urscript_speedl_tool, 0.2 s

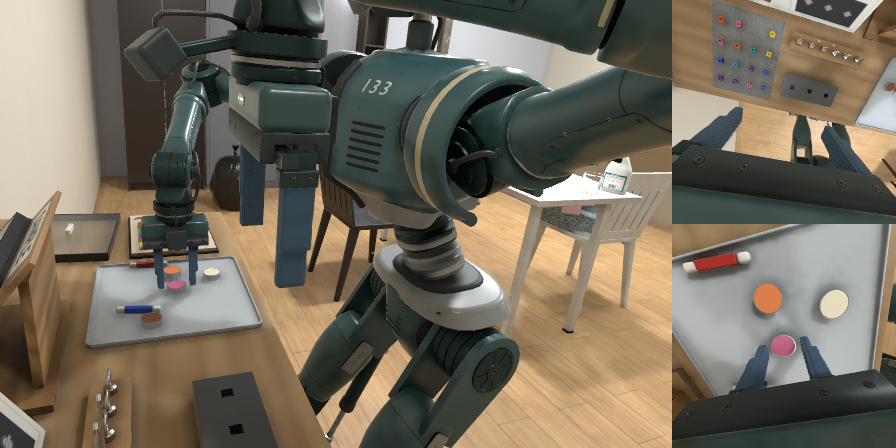R -258 427 796, 1 100 0, 93 -1 38, 45. L -41 146 355, 0 100 0, -37 0 93, 110. Base. Camera 455, 3 34 94, 100 -9 0

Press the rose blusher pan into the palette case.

speedl(in_tool([0.002, -0.001, 0.016, 0.00, 0.00, 0.00]), a=5) # right
rq_move(151) # right
speedl(in_tool([0.000, 0.000, 0.000, 0.00, 0.00, 0.00]), a=5) # left
rq_move(0) # left
set_base([0.000, 0.000, 0.00])
